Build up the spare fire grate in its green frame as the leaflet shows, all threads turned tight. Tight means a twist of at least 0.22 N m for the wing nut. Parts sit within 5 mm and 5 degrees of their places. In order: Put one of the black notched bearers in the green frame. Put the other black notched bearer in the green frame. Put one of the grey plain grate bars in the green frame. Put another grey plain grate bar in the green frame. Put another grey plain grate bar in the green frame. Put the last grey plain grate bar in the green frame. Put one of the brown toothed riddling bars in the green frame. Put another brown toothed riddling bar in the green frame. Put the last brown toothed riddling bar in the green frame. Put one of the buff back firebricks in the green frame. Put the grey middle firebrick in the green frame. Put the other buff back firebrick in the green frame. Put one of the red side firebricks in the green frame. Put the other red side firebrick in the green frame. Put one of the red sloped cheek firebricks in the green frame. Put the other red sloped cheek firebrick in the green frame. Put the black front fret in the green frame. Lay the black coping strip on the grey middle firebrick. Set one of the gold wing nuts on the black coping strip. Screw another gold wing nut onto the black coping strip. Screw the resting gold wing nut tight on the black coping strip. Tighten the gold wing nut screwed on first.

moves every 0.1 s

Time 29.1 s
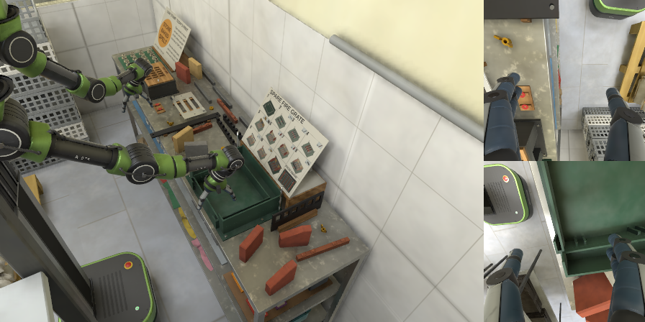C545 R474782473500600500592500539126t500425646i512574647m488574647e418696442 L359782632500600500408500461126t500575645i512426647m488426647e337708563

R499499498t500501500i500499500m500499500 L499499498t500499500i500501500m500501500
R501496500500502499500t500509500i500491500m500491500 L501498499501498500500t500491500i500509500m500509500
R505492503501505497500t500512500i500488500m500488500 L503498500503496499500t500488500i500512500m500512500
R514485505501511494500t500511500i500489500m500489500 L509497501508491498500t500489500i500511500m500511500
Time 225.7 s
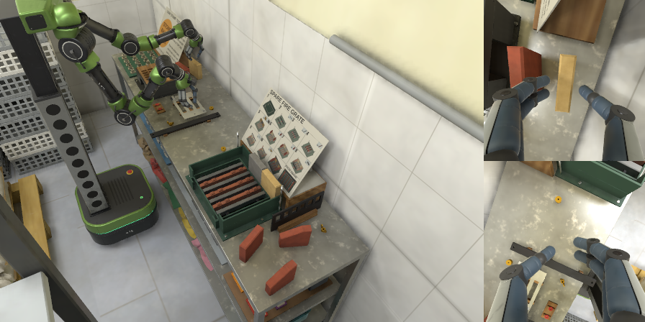C545 R438751601526595485449500414028t500477645i512522646m488522646e357762595 L421778764480597515578507562044t500531646i512470647m488470647e338734716

hold
hold
hold
L498499500
L497498500
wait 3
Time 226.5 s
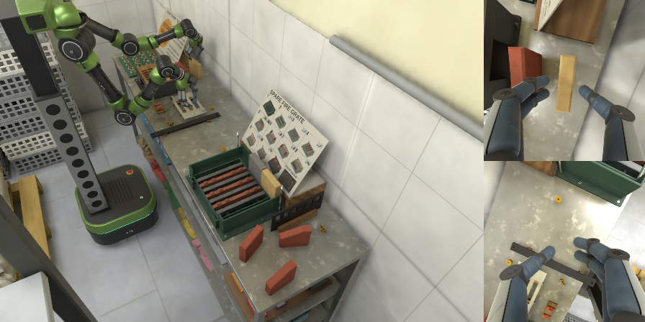C545 R438751601526595485449500414028t500477645i512522646m488522646e357762595 L421777764480597515578507562044t500531646i512470647m488470647e337734716

L499504500
L499509500501500500500
L499516499
L499521499
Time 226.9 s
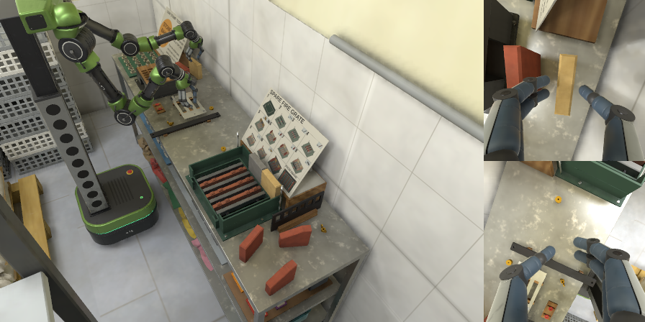C545 R438751601526595485449500414028t500477645i512522646m488522646e357762595 L421781764480597516578506562044t500531646i512470647m488470647e337735715

L499523499
L499522500t500496500i500503500m500504500
L499517500t500496499i500503499m500503500
L499511500t500497500i500503500m500503500
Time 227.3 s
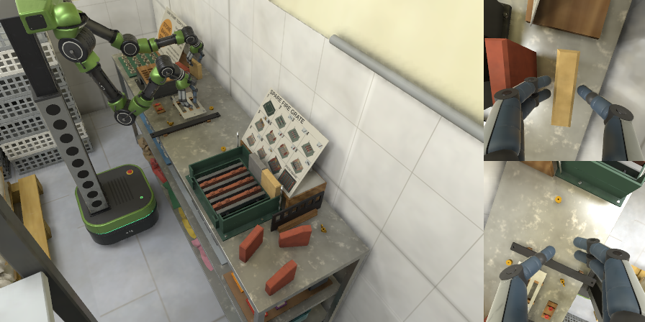C545 R438751601526595485449500414028t500477645i512522646m488522646e357762595 L421788764480597515578506562039t500528645i512472646m488472647e337735715

L498506500t500495499i500504500m500503500
Lt500492498i500506499m500506499
Lt500501500i500501500m500501500
Lt500498501i500503500m500503500
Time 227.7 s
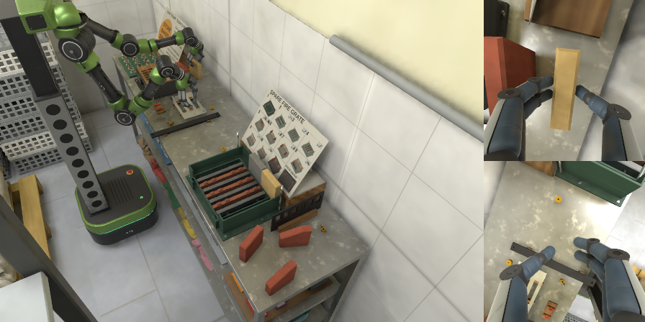C545 R438751601526595485449500414028t500477645i512522646m488522646e357762595 L421790764480597516578506562031t500525645i512476646m488476646e337735715

Lt500502501i500504501m500504501
Lt500501500
Li500505500m500505500
Lt500501500i500502500m500506500
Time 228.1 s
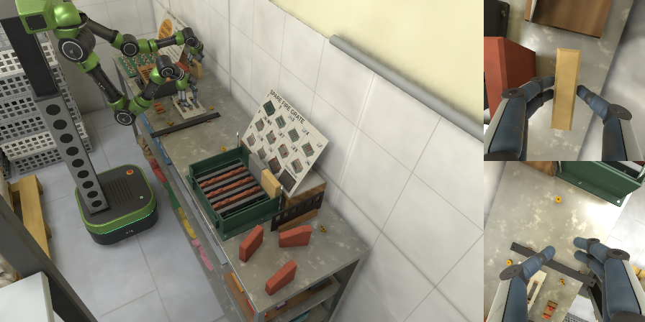C545 R438751601526595485449500414028t500477645i512522646m488522646e357762595 L421790764480597516578506562029t500526645i512480647m488480647e337735715

Lt500496499i500504499m500504499
Lt500487497i500510497m500509497
Lt500479493i500515494m500515494
Lt500478491i500517493m500517493
Li500518493m500519493
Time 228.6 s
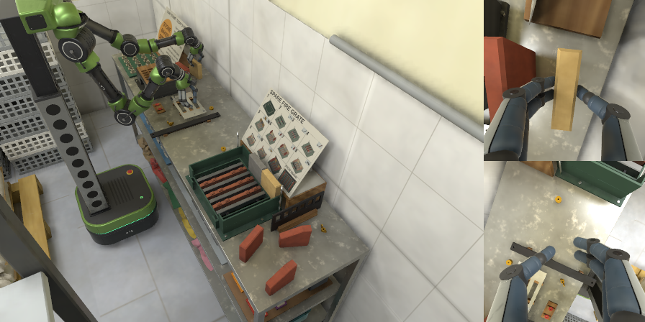C545 R438751601526595485449500414028t500477645i512522646m488522646e357762595 L421790764480597516578506562024t500522644i512481646m488481647e337735715

Lt500479492
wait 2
L499494500
L499488500
L499478500
L499467499
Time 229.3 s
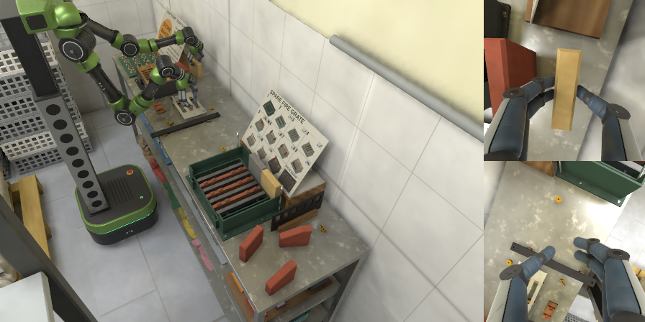C545 R438751601526595485449500414028t500477645i512522646m488522646e357762595 L421788764480597515578506562024t500523645i512481646m488482647e337736715

L499459497
L499456496
L500456495
L500458493
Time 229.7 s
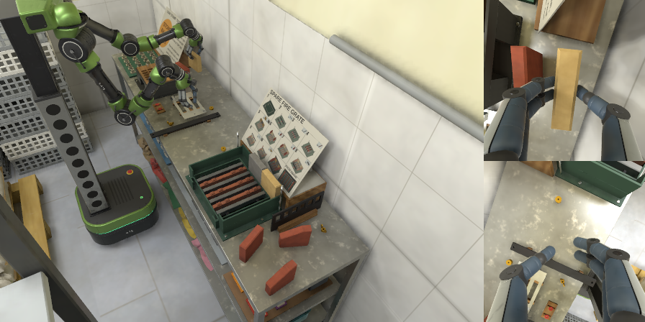C545 R438751601526595485449500414028t500477645i512522646m488522646e357762595 L421774763480597516578506562024t500523645i512481646m488482647e338734715

L500458491500499499500
L499458490
L499458488499498499500
L499458485
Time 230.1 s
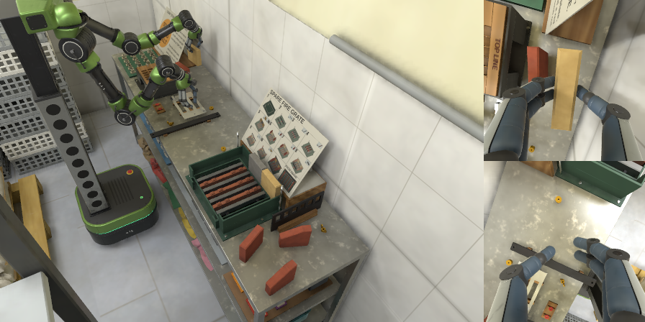C545 R438751601526595485449500414028t500477645i512522646m488522646e357762595 L422763760481597516578505563024t500523645i512481646m488482647e340732714

L500458482499499499500
L500458479499499499500
L500459477
L501459474499500499500
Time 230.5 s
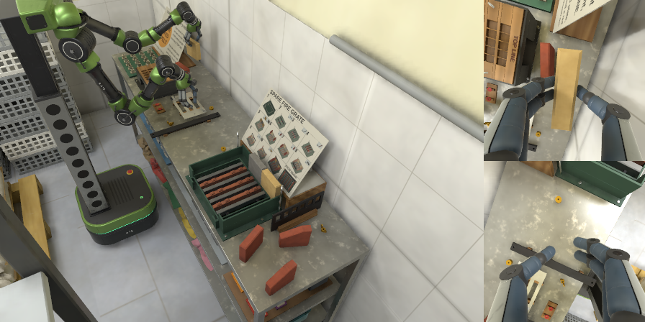C545 R438751601526595485449500414028t500477645i512522646m488522646e357762595 L422748753482597514577505564024t500523645i512481646m488482647e343729712

L501458469
L501458465
L502458458500502500500
L503460453500503501500
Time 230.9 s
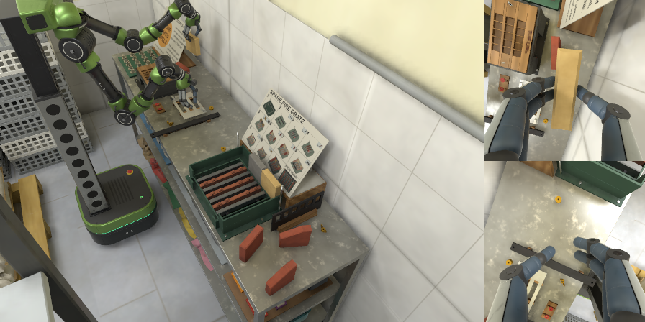C545 R438751601526595485449500414028t500477645i512522646m488522646e357762595 L423736744483598514577505564024t500523645i512481646m488482647e347725707

L503466450500504501500
L502474453501504501500
L501486464
L500495477
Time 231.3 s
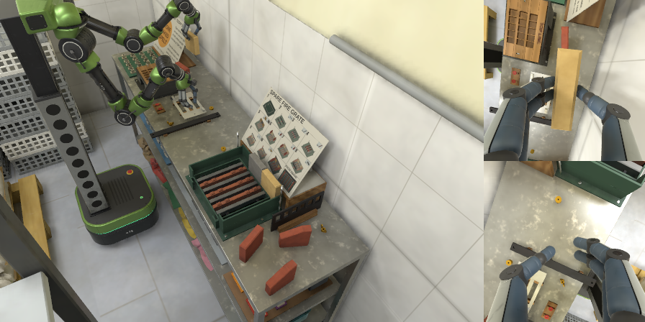C545 R438751601526595485449500414028t500477645i512522646m488522646e357762595 L425726726482597515580505560024t500523645i512481646m488482647e351721699

L499500489
L498500496
hold
hold
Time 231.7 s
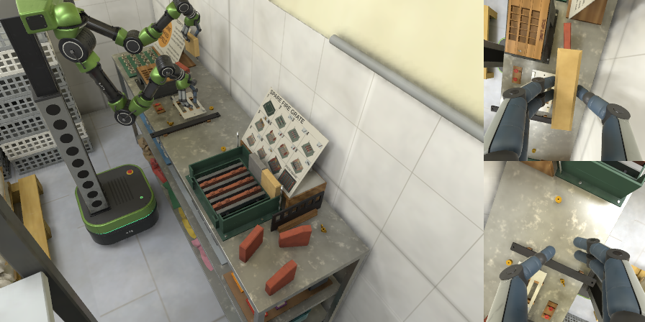C545 R438751601526595485449500414028t500477645i512522646m488522646e357762595 L425727723482597515580505560024t500523645i512481646m488482647e351722698

hold
hold
B500497500
B500491500
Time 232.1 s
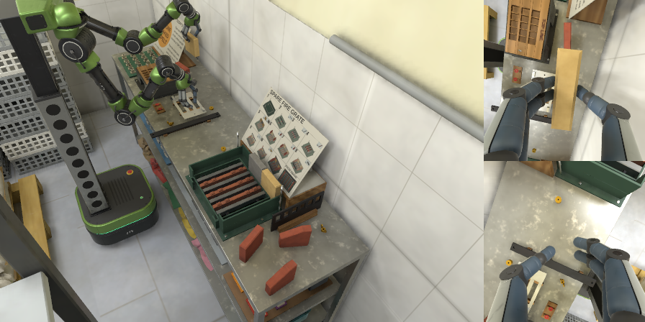C545 R438751601526595485449500414028t500477645i512522646m488522646e357762595 L425727723482597515580505560024t500523645i512481646m488482647e351722697

B500485500
B500479500
B500472499
B500466499
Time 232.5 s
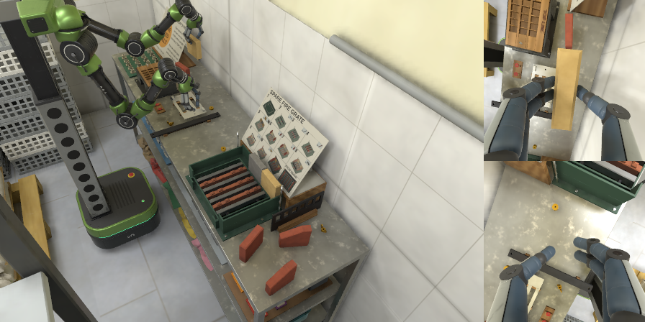C545 R443751592526595485449500414028t500477645i512522646m488522646e361762587 L430727714482597515580505560024t500523645i512481646m488482647e355722690

B500461500
B500456500
B500450500
B500446499
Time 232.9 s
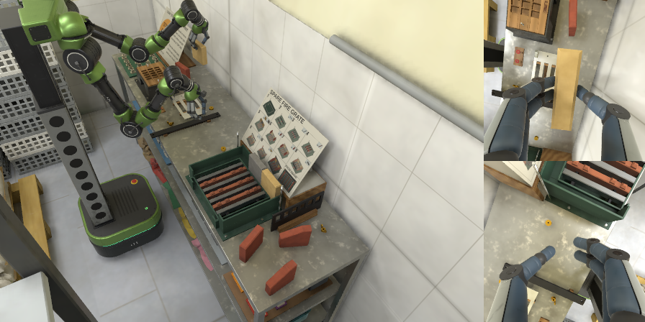C545 R452751576526595485449500414028t500477645i512522646m488522646e370762572 L440727698482597515580505560024t500523645i512481646m488482647e364722675

B500443499
B500440499
B500436499
B500434499
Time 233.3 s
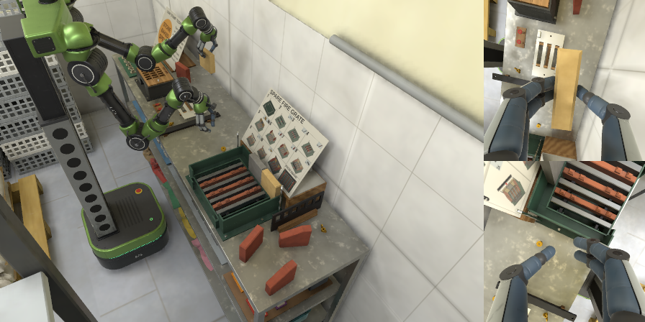C545 R465751553526595485449500414028t500477645i512522646m488522646e382762550 L453727675482597515580505559024t500523645i512481646m488482647e376722653

B500432499
B500431500
B500431500
B500431499
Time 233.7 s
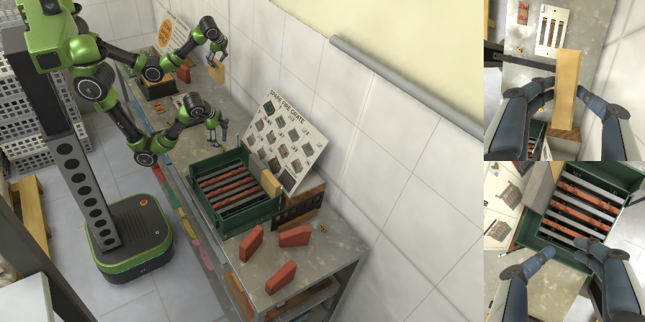C545 R479751528526595485448500414028t500477645i512522646m488522646e396762526 L467727650482597516580505559024t500523645i512481646m488482647e390722628

B500432499
B500433499
B500436499
B500438499
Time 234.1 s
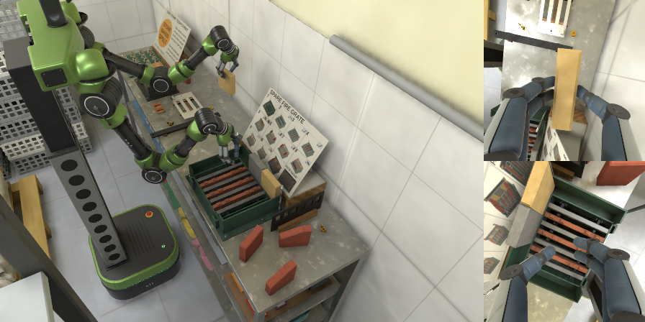C545 R492751504526595485448500414028t500477645i512522646m488522646e409762501 L481727626482597516581505559024t500523645i512481646m488482647e404722604

B500441500
B500444500
B500449499
B500454499
